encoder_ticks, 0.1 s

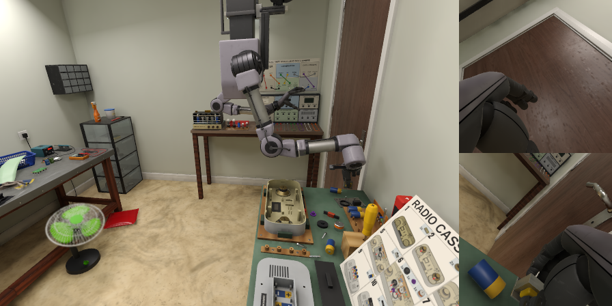R joints 14 6 85 50 -84 -85, 502 -179 62, 18 13 -97, 11 98 15, 22, tips 15 27 124, 22 64 125, 5 65 125, -12 42 56, -28 39 51. L joints -52 10 140 10 30 0, 311 270 381, 98 -14 -16, -17 -4 -98, 96, tips 15 12 123, 26 -105 124, 5 -106 125, -16 -106 122, -40 -102 103. Torso joints 587. Base. Camera 170 -1213 590, -20 91 -35, 98 19 -4
2210,2113,3010,2616,1089,1077,22,15,27,124,22,64,125,5,65,125,-12,42,56,-28,39,51,1457,2164,3642,2165,2387,2046,96,15,12,123,26,-105,124,5,-106,125,-16,-106,122,-40,-102,103,587,0,0,2048

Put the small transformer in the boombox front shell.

2103,2128,3183,2595,1125,1210,7,17,45,119,21,54,122,5,56,122,-11,41,57,-27,39,52,1457,2162,3641,2163,2388,2047,96,15,12,123,26,-105,124,5,-106,125,-16,-106,122,-40,-102,103,587,0,0,2048
